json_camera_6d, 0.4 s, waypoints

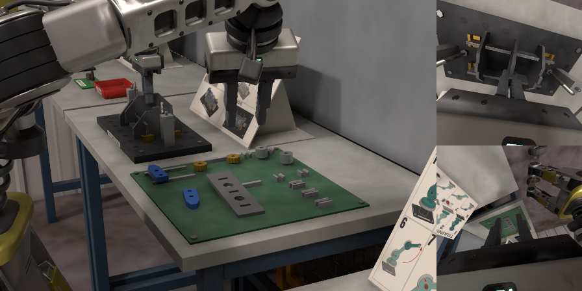R 37 -41 961, -4 75 67, -99 8 -14, 30. L -184 -124 1882, 4 95 31, -38 -28 88, 6. Base. Camera 1395, -4 -95 -32
{"right": {"position": [0.037, -0.041, 0.961], "rotation": [0.160, 0.662, -0.732, -0.986, 0.079, -0.145], "gripper": 0.030}, "left": {"position": [-0.184, -0.124, 1.882], "rotation": [-0.925, 0.152, -0.348, -0.378, -0.278, 0.883], "gripper": 0.006}, "base": [0.000, 0.000, 0.000]}

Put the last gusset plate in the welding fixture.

{"right": {"position": [0.037, -0.041, 0.961], "rotation": [0.160, 0.662, -0.732, -0.986, 0.079, -0.145], "gripper": 0.030}, "left": {"position": [-0.183, -0.116, 1.884], "rotation": [-0.925, 0.152, -0.348, -0.378, -0.278, 0.883], "gripper": 0.000}, "base": [0.000, 0.000, 0.000]}
